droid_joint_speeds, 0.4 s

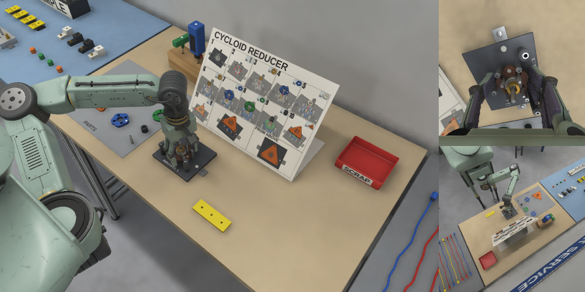R joints -75 107 78 123 -111 -91 -123, 606 71 35, 0 0 -100, -96 29 0, 64. Torso joints 585. Base. Camera 198 -431 831, 48 42 -77, 64 -76 -2

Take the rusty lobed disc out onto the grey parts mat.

[0.00, 0.00, 0.00, 0.00, 0.00, 0.00, 0.00, 0.60, 0.000, 0.000, 0.000, 0.000]
